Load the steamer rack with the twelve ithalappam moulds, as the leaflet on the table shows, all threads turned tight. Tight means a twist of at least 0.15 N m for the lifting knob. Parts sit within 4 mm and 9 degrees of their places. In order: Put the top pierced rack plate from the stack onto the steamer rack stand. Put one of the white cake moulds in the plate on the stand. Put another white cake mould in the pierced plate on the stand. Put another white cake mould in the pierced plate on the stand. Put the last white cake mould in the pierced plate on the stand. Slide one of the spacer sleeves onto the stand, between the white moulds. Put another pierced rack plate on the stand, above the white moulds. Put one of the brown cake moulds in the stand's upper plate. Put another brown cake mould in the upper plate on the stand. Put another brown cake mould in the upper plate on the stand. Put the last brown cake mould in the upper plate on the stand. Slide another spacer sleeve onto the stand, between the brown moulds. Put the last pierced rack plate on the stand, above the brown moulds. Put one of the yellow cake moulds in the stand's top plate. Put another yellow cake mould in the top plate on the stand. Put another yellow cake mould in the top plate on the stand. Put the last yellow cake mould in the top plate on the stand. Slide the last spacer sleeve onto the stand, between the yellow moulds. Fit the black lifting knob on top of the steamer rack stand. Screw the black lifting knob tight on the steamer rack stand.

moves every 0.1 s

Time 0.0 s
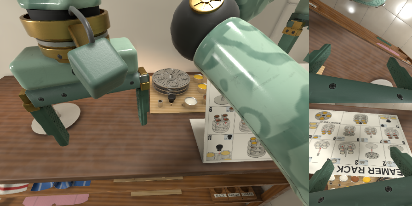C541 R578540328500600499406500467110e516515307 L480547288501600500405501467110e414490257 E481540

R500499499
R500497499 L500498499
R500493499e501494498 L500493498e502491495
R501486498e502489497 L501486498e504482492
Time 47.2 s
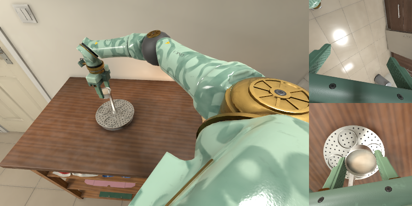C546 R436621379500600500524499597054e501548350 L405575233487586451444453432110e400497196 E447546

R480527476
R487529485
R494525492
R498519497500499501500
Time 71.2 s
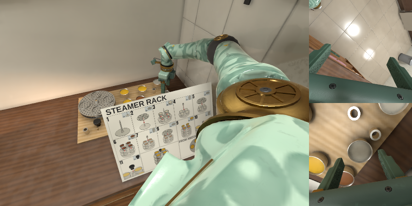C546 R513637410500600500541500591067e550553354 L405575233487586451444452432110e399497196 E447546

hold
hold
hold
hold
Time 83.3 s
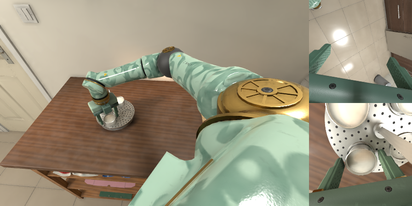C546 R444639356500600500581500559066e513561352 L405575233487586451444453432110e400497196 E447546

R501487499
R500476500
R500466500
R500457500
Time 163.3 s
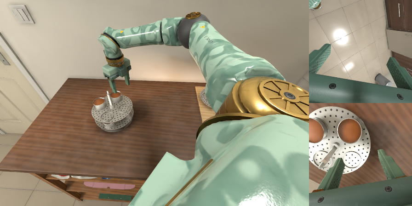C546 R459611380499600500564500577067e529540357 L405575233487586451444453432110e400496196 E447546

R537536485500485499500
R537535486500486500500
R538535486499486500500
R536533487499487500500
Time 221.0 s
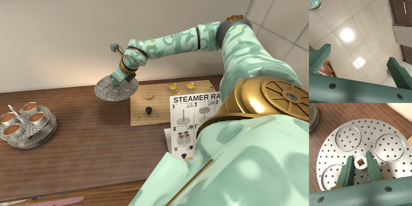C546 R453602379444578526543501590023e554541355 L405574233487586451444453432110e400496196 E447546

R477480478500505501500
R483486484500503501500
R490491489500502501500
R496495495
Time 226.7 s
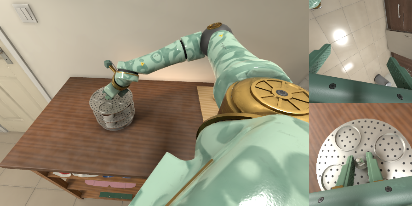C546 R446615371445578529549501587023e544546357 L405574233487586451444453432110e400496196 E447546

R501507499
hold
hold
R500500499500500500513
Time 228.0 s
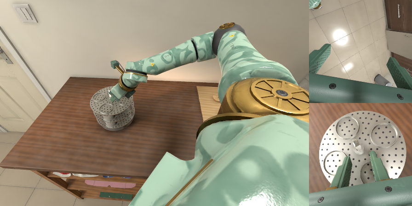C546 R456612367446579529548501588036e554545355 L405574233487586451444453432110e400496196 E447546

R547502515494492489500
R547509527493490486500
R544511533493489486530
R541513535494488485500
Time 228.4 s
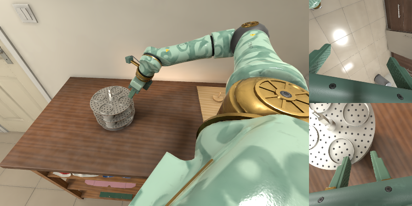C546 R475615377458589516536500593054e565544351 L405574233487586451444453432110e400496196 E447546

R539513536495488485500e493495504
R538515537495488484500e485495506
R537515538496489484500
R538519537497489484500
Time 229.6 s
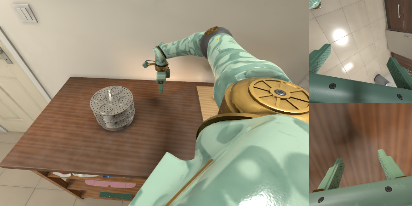C546 R507636409500600500504500600066e545548356 L405574233487586451444453432110e400496196 E447546

hold
B498498497
B492494488
B484488476
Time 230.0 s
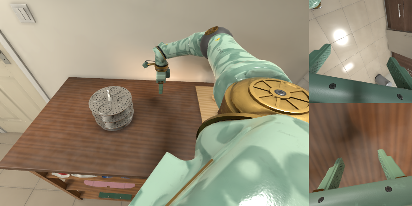C546 R507636409500600500504500600066e547548356 L405574233487586451444453432110e401496197 E447546

B476482465
B471478457
B470477455
B471479457
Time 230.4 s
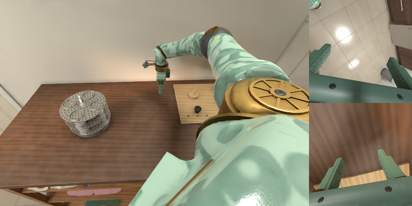C546 R507636409500600500504500600066e549548356 L405574233487586451444453432110e401496198 E447546

B475482463
B482487474
B491493487
B495494491
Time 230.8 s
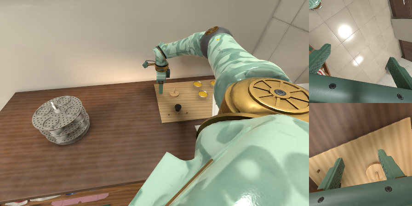C546 R506636409499600500504500600066e544548356 L405574233487586451444452432110e399496196 E447546

B492490485
B486484475
B481478466
B478474460
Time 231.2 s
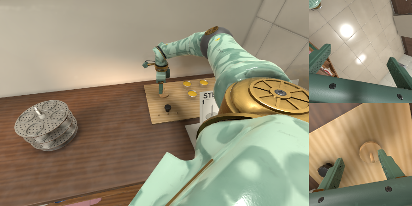C546 R507636409500600500504500600066e545548357 L405574233487586451444453432110e400496196 E447546

B476473458
B477474460
B481477465
B486483474
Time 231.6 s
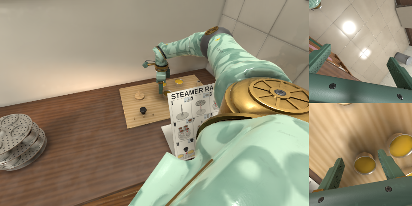C546 R507636409500600500504500600066e548548356 L405574233487586451444453432110e401496197 E447546

B492491486
hold
hold
hold
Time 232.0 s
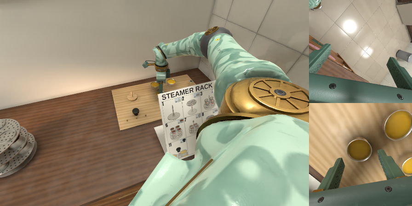C546 R507636409500600500504500600066e545548357 L405574233487586451444453432110e400496196 E447546

hold
hold
hold
hold
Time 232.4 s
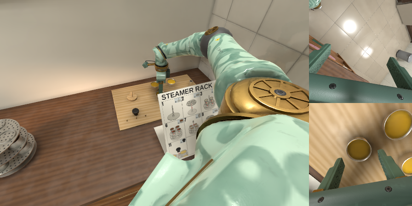C546 R507636409500600500504500600066e545548356 L405574233487586451444453432110e400496196 E447546

hold
hold
R501501500
R500506499
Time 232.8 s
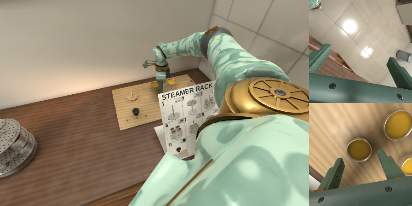C546 R507636409500600500504500600066e545548356 L405574233487586451444453432110e400496196 E447546

R499512498
R500518498
R500522498
R500522499
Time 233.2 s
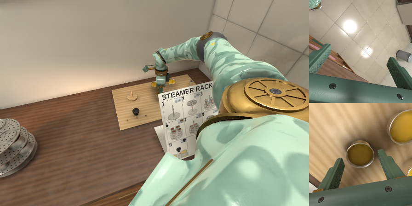C546 R507643408500600500504500600066e542552356 L405574233487586451444453432110e400496196 E447546

R500518500
R500509500
hold
hold
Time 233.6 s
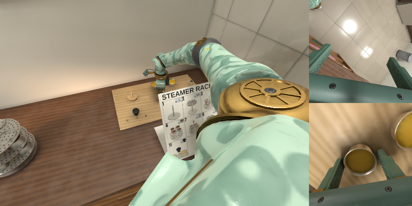C546 R506648408500600500504500600066e540555356 L405574233487586451444453432110e400496196 E447546

hold
R500500500500500500484
hold
hold
hold
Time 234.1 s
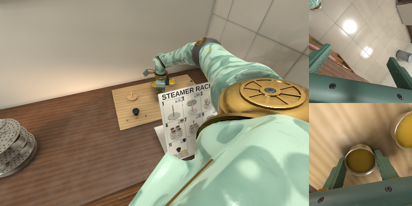C546 R506648408500600500504500600054e540555356 L405574233487586451444453432110e400496196 E447546

R499496499
R498489498500501500494
R493481494
R485474489500501500500
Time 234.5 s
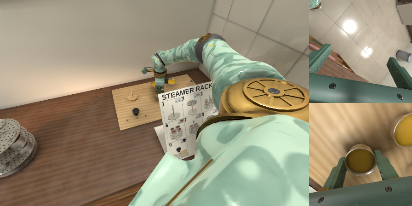C546 R504643407500600500505500600054e542552356 L405574233487586451444453432110e400496196 E447546

R476470483500502500500
R470468479
R467467477500502500500
R466466476500503499500
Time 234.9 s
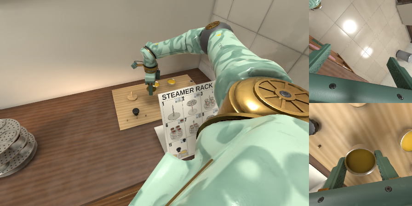C546 R492629398500600501507499600054e544545357 L405574233487586451444453432110e400496196 E447546

R465467475499503499500
R464468475499503500500
R464468475
R465468476500502500500e484482500
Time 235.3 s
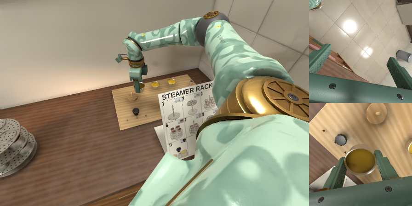C546 R479618389500600500511500599054e540539357 L405574233487586451444453432110e400496196 E447546

R467469477500503500500
R470472479
R475478482500502500500
R482484487
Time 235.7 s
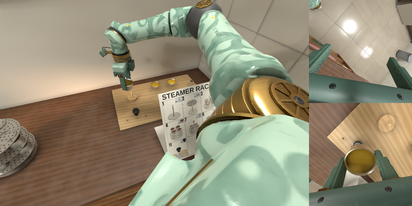C546 R466606380500600501514499599054e533533357 L405574233487586451444453432110e400496196 E447546

R489490492
hold
hold
R501499500
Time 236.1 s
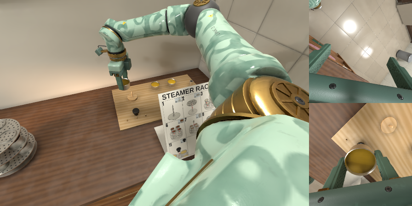C546 R463604378500600500515500599054e531532357 L405574233487586451444453432110e400496196 E447546

hold
hold
hold
B503504506
B508511517
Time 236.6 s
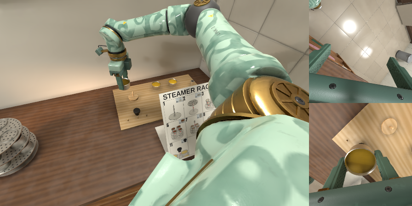C546 R463604378500600500515500599054e531532356 L405574233487586451444452432110e399496196 E447546

B514518528
R496499498500500499500 B518523536
B521527541
B522528543
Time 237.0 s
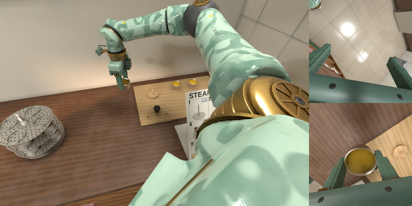C546 R463604378501600500515500599054e535532357 L405574233487586451444453432110e402496198 E447546

B520527540
B517522534
B512516525
B507509513
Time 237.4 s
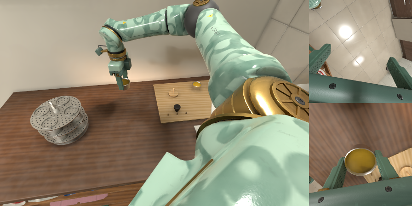C546 R464604378501600500515500599054e533532357 L405574233487586451444453432110e401496197 E447546

B504505507
B507505510
B512510518
B516515526
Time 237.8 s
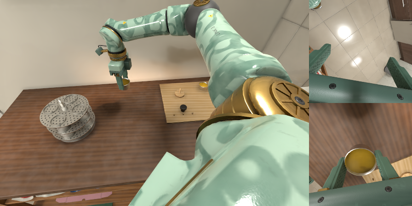C546 R463604378500600500515500599054e532532356 L405574233487586451444452432110e400496197 E447546

B520518532
B523520536
B523520536
B522519535
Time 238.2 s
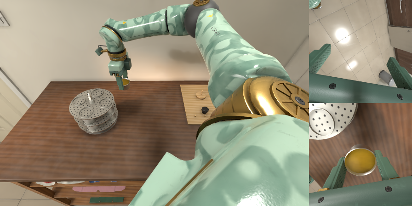C546 R463604378501600500515500599054e534532356 L405574233487586451444453432110e401496197 E447546

B520517531
B516514525
B511510517
B505505508
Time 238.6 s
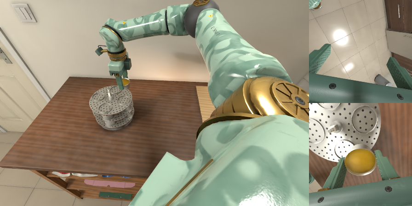C546 R464604378501600500515500599054e532532357 L405574233487586451444453432110e401496196 E447546

hold
hold
hold
hold
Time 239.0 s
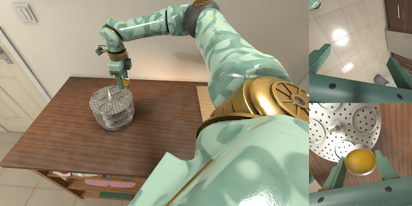C546 R463604378500600500515500599054e530532357 L405574233487586451444453432110e400496196 E447546

R498492499
R495485499
R485481497
R473482495
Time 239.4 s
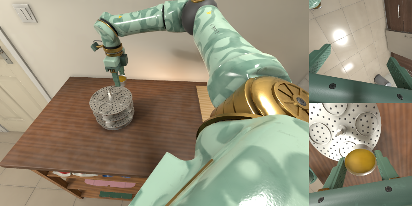C546 R459598378500600500515500599054e528530356 L405574233487586451444453432110e399496196 E447546

R460487494
R453493493
R452504493
R455512493
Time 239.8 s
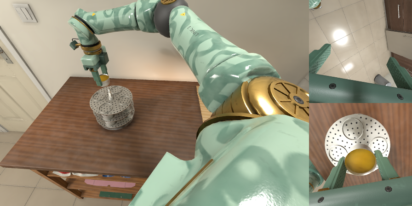C546 R440597375501600499515501599054e510529353 L405574233487586451444453432110e400496196 E447546

R466523495501500501500
R478529497
R489527499
R496520499
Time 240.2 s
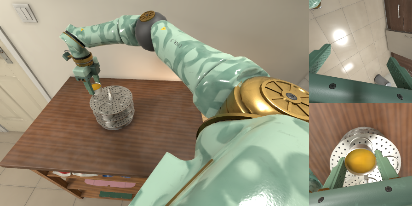C546 R432608374501600500515500599054e498537348 L405574233487586451444453432110e400496196 E447546

R500510500
hold
hold
hold
R501506500
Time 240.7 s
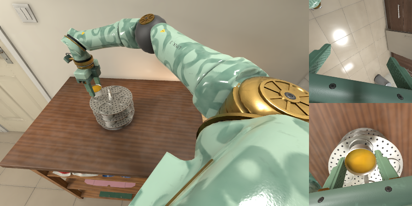C546 R432610374500600500515500599054e498538348 L405574233487586451444453432110e400496196 E447546

R502512500
R502514500
R501512500
R500507500
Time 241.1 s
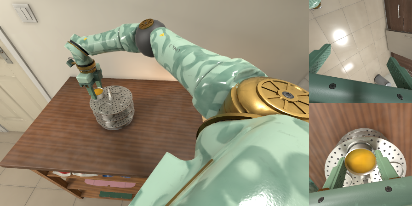C546 R432614374500600500515500599054e497541348 L405574233487586451444453432110e400496196 E447546

hold
hold
R501500499500500500512
hold
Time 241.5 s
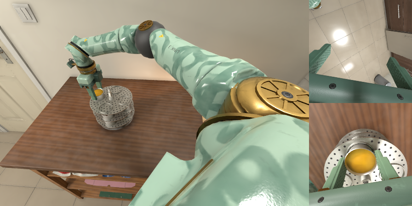C546 R432616374500600500515500599054e497542348 L405574233487586451444453432110e400496196 E447546

hold
hold
R500498500
R500491500
R501482500
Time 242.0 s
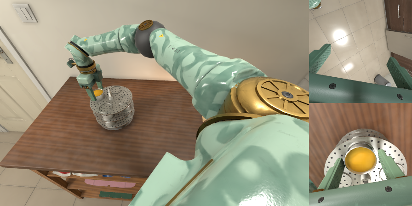C546 R432615374500600500515500599066e497541348 L405574233487586451444453432110e400496196 E447546

R505471502500501501500
R511464505500502501500
R522464512500504502500
R533472518500506503500
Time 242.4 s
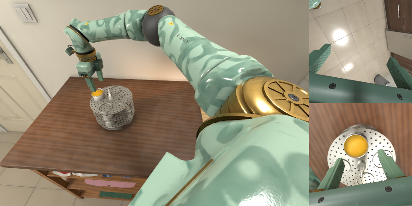C546 R437601376498600501518500598066e505533351 L405574233487586451444453432110e400496196 E447546

R542487523501508504500
R546502525501509504500
R546514525501509505500
R544520524501508505500
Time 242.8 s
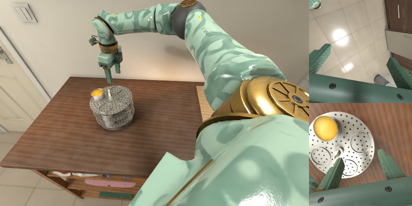C546 R454600387492600503530500595066e524533356 L405574233487586451444453432110e400496196 E447546

R544522523501508504500
R544523523501508504500
R544523524502508504500
R543523524502508504500
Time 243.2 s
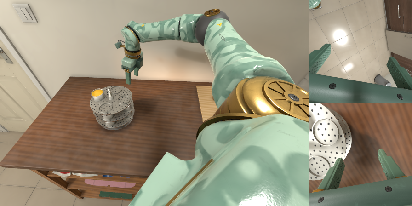C546 R473610397486599506541500591066e541539357 L405574233487586451444453432110e400496196 E447546

R543523524502508504500
R543523523502508504500
R544523524503508504500
R544523524503508504500
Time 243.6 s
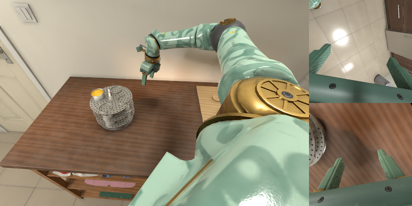C546 R491620407481598511551500586066e553543355 L405574233487586451444453432110e400496196 E447546

R544522524503508504500
R543522524503509504500
R543522524503509503500
R543522524503508503500
